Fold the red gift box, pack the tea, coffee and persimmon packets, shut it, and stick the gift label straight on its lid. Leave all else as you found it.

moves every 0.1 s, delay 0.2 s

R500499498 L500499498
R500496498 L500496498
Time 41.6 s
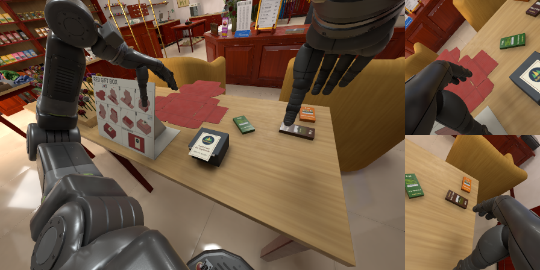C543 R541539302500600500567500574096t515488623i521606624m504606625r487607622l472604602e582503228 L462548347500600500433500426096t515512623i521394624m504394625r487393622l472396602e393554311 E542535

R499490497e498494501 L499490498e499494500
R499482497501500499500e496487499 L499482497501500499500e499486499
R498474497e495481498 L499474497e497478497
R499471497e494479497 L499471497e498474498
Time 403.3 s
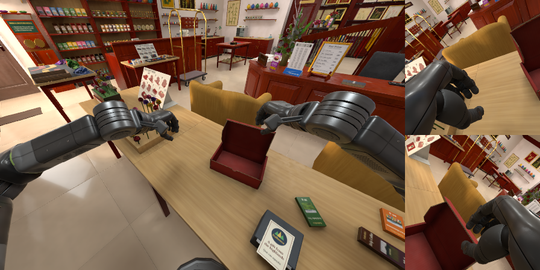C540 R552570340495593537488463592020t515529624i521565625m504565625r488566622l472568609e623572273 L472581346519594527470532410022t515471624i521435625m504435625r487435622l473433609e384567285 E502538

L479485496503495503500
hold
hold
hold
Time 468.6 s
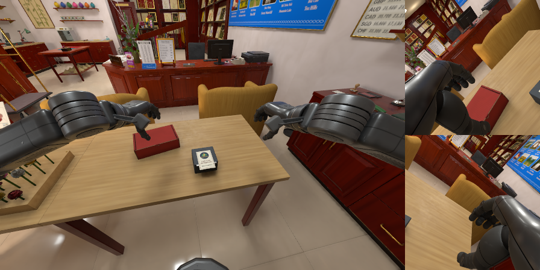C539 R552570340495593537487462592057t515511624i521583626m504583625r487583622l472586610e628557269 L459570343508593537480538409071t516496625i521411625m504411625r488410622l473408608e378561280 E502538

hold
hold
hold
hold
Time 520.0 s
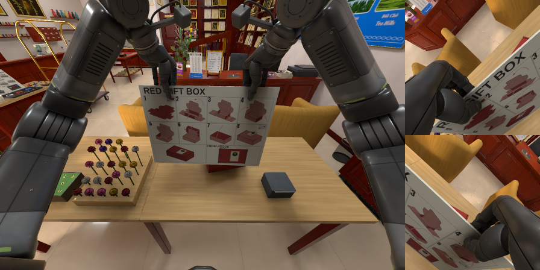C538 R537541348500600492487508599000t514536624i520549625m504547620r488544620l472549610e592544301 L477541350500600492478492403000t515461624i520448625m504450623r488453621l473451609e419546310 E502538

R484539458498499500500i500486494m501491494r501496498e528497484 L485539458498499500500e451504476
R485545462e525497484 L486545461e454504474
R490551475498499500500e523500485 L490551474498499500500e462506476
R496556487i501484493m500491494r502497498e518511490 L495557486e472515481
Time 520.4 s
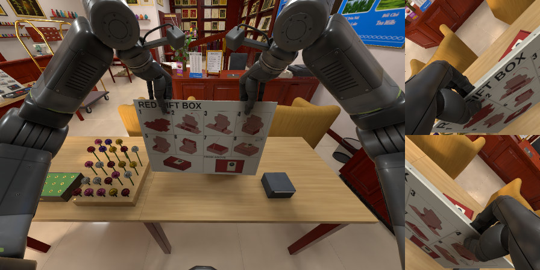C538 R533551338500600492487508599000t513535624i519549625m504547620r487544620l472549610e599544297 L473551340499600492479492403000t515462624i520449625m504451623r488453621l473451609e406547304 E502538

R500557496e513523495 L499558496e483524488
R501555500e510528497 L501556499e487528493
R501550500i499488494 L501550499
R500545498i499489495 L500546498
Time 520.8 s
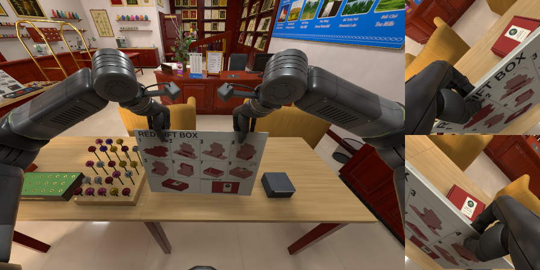C538 R531573332500599490486510599000t514535624i520548625m505546620r489544620l472549610e607548293 L471573334500599490479490403000t516462624i520449625m504451623r488453621l473451609e395553298 E502538

R499543497 L500543498
R500538498i499487494e502527498 L500539498
R500524498i497490496r500498498 L500524498
Ri496492496
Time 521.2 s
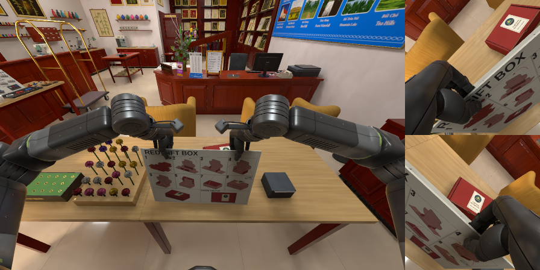C538 R531592331500599490486510598000t514535624i523549625m505546620r489544620l472549610e609558291 L471592333500599490479490403000t516461624i520449625m504451623r488453621l473451609e391563295 E502538

R500499499 L500499500
Ri498487494
hold
Rt501525489i500485494
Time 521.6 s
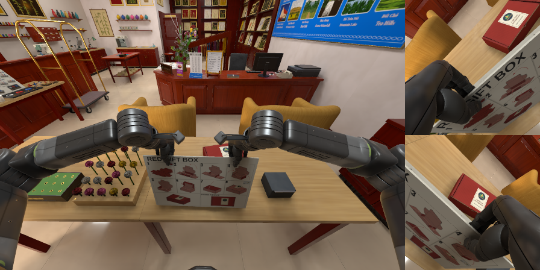C538 R531598331500599490486510598000t513536624i521550625m504547620r488545619l472549610e610562291 L471598333500599490479490403000t516461624i520449625m504451623r488453621l473451609e391566294 E502538

R500500499i501483493 L500500499t503473488r501506496
R500505499i502482492 L500505499
R500512499i501484493r500498499 L500512499
R500516499i499488494 L501516499
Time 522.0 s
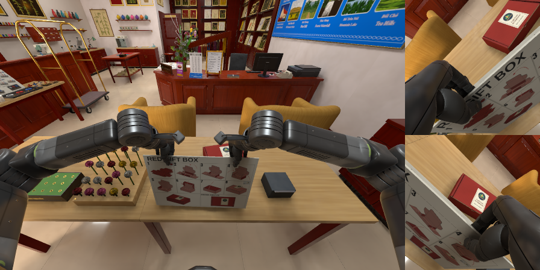C538 R531599331500599490486510598000t513536624i518549625m504547620r488544619l472549610e610562291 L470599333500599490479490403000t516461624i520449625m504451623r488453621l473451609e391566294 E502538

R500516500 L501516500r500505496
R500514505499500500500t500527488i499489495 L501514505499500500500
R500513511 L501513511
R500510520498500500500i498491496 L501511520497500500500r501503498
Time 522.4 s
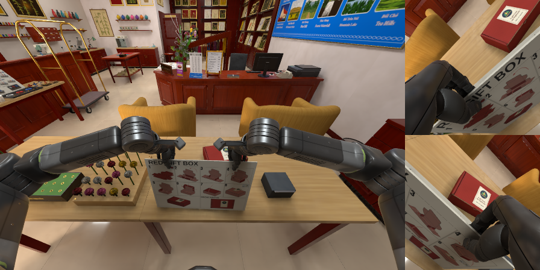C538 R531605332500599490486510598000t514535624i521548625m505546620r488544619l472549610e610566291 L471604334500599489479490403000t515462624i519449625m504451623r488453620l473451609e390569293 E502538

R500509526497500501500i496493497 L501510526496500500500
R501511528495500501500 L501512528496500501500e510500509
R501513528495500500500i497489495 L501514527496499501500
R500513524496500500500t501525489i498486494 L500514523496499501500
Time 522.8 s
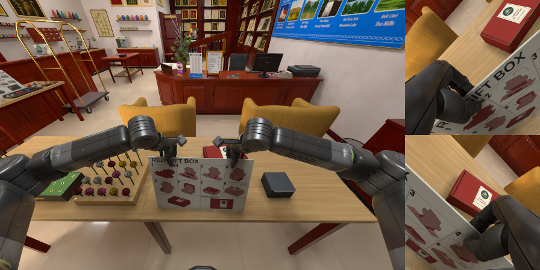C538 R531609339500599487486513598000t514535624i523549625m504547620r488544619l472549610e608568293 L471608342500599486479486403000t515461624i519448625m504450623r488452619l473451609e393571295 E502538

R500513520497500500500 L500514520496499500500
R501511516498500500500i500485493m501490493 L500513515497500500500
R500511513498500500500i500484493m501489493 L500513513498500500500
R500511512498500500500e492502505 L500513512498500501500
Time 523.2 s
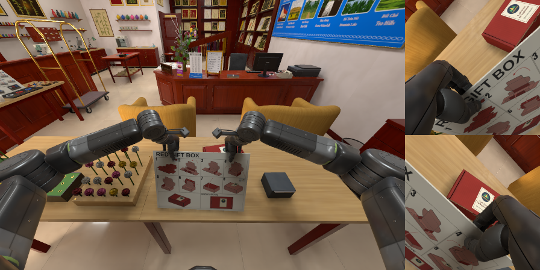C538 R531612349499598481486519597000t513536623i519550625m504548620r487545620l472549610e604569295 L471612351499598481479482404000t515461624i519448625m504450624r488451620l473450609e397571298 E502538

R500510511498500500500e492501505 L500512510498499501500
R500507507i498488495 L500509506
Ri497490496 L499506501499499500500
hold
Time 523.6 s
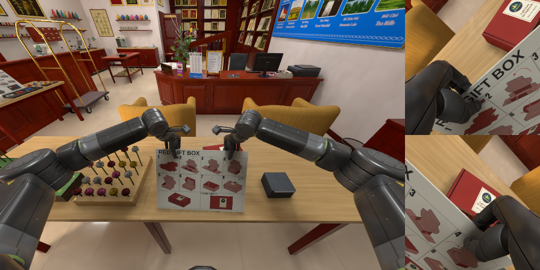C538 R531616355499597477486522596000t514535623i523549625m504547620r488545620l472549610e600570297 L472615358499598478479479405000t515461624i519448625m504450624r487451620l473450609e401572301 E502538

hold
R500503500t500520493i499492497m501494496r501499500 L499505499500500500500t502481493i500510496m500506497r501503498
R500502499t500506498i500498499m500498499r500499500 L499504499501500500500t501494498i500503499m500502499r500501500
R499500499502500500500t500499500i501501500m500501500r500501500l500501500 L499503498t500501500i500499500m500499500r500499500l500499500
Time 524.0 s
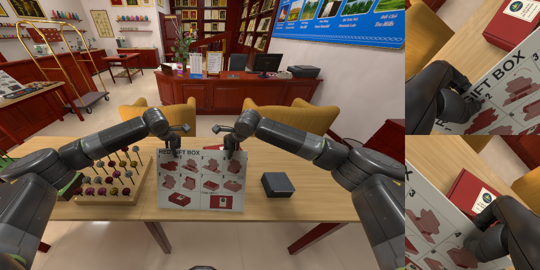C537 R531616357499597477486523596000t514534623i522549625m504546620r488544619l472549610e600570298 L472615359500597478479478405000t515461624i519448625m504450624r487451620l473450609e402572302 E502538

R499499498t500499500i500501500m499501500l500502500 L499502498501500501500t500501500i500499500m500498500r500498500l500498500
R500498497502500500500t500499500i500502501m500502500r500503500l500503500 L499500497t500501500i500498500m500497500r500497500l500497500
R500496496t500500499i500503501m499503500r499503500l500503500 L500497497t500500499i500497500m500497500r500497500l500497500
Rt500496500i500508500m499508502r499509501l500506500 Lt500504499i500492500m500492500r499491501l500495500
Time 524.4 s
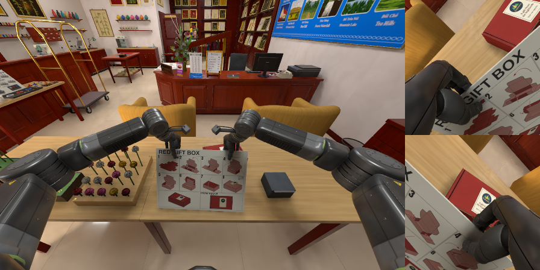C538 R531616356499598478486522597003t514531624i522550626m505547620r488545620l473550610e600570297 L471616358499598478479479405002t516465624i519447625m504449624r488450620l473449609e401573301 E502538

Rt500489500i500519498m499514503r499521502l500519500 Lt499512499i500487500m500487501r500490500l500485500
Rt501487501i499522499m500520504r499523502l500521500 L500498498t499515500i501484500m500484501r500486501l499484501
R501497500t501492501i499516500r501516501 L500496499t500510501m500487502r501490501l500485500
R501486503t501498501m500510502r501508500l500507499 L500487502m500493501r500489501l500491500
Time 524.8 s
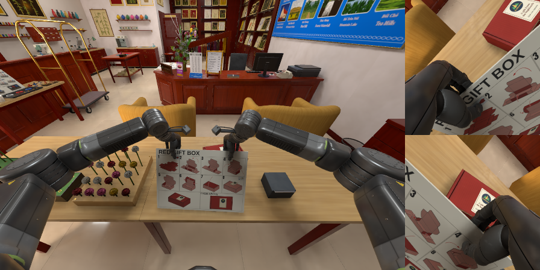C538 R531615355499598479486521597015t514527624i522558626m504556622r487555621l472559610e601570297 L472615357499598479479479404014t515469624i519440625m504440624r487442621l473442609e401572300 E502538

R500474507t500502500i499500500 L500476506l500494499
R500465509i500499500 L501468508m500499500l500497500
R501465507501500500500r500501500 L500467507501500500500
R506464498503501500500 L498465501503499500500
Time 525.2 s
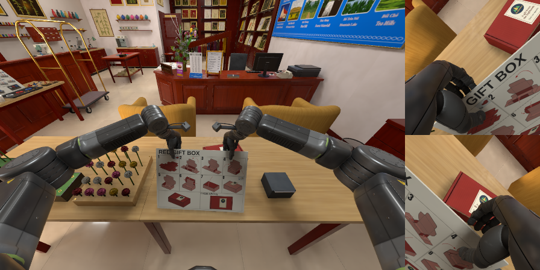C538 R531611356499598479486521597038t515519625i521573625m504572625r487572622l472574609e600567297 L471611358499598479479479404036t515479624i520428625m504428625r487429621l473426609e401570301 E502538

R512466485505501500500e516483491 L494465491504499500500
R519470469509502500500 L489468474507499499500e478487486
R524474457511503500500 L485473460511498499500
R527478450512503500500 L482477452513497499500
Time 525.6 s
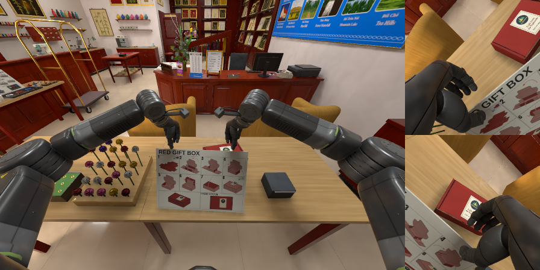C538 R534597356499598482487517598036t515521624i521572625m504572625r487573622l472575609e602561296 L471598359499598482480482404036t515479624i520428625m504428625r487427622l473425609e401565301 E502538

R527479450512503500500 L481479450512497499500
R527480451512503500500 L481479451512497499500
R527480452511503500500 L482479452512497499500
R527480451511503500500 L482479452512498500500
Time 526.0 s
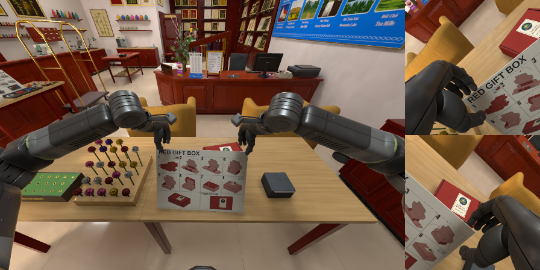C538 R543589340499600499491501600036t515521624i521572625m504572625r487573622l472575609e617558284 L464589344501600498483498401036t515479624i520428625m504428625r487427622l473425609e388562292 E502538

R525481453511503500500 L483480454511498500500
R517487468 L488487469507498500500
L495494486
hold
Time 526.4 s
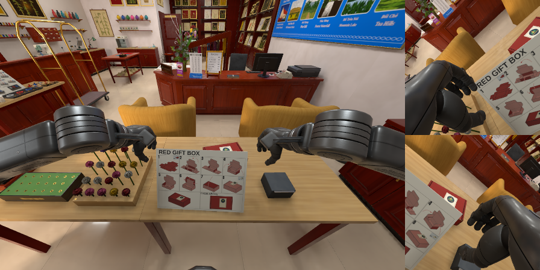C538 R553581322499599515495485599036t515521624i521572625m504572625r487573622l472575609e629557268 L457581326502599515486515402036t515479624i520428625m504428625r487427622l473425609e377560279 E502538

hold
hold
hold
R500499498
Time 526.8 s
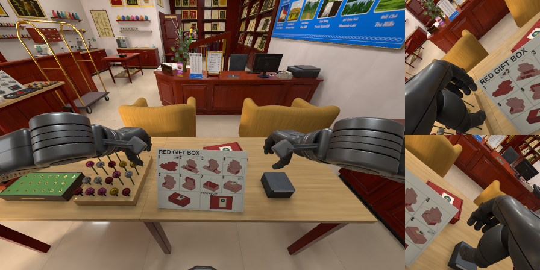C538 R555580319499598517496483598036t515521624i521572625m504572625r487573622l472575609e631556265 L455580323502598517488518402036t515479624i520428625m504428625r487427622l473425609e376559278 E502538

hold
hold
hold
hold
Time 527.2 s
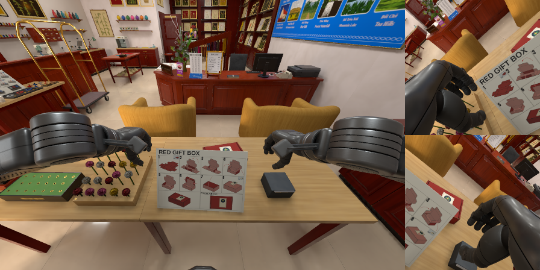C538 R555580319499599517496483598036t515521624i521572625m504572625r487573622l472575609e631556265 L455580323502599517487517402036t515479624i520428625m504428625r487427622l473425609e376559278 E502538

hold
hold
hold
hold
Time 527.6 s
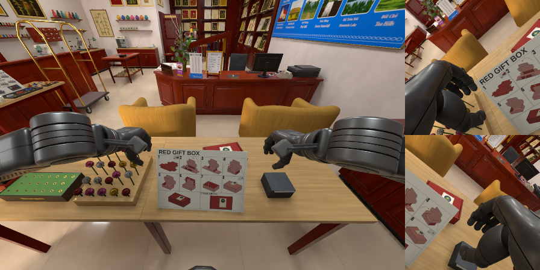C538 R555580319499599517496483598036t515521624i521572625m504572625r487573622l472575609e631556265 L455580323502599517487517402036t515479624i520428625m504428625r487427622l473425609e376559278 E502538

hold
hold
hold
hold
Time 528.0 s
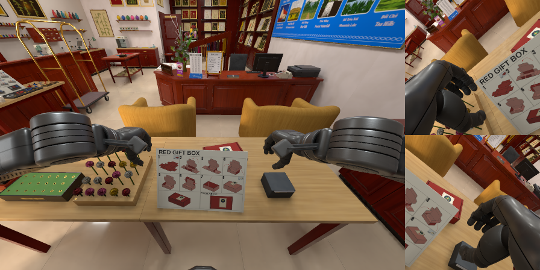C538 R555580319499599517496483598036t515521624i521572625m504572625r487573622l472575609e631556265 L455580323502599517487517402036t515479624i520428625m504428625r487427622l473425609e376559278 E502538

done
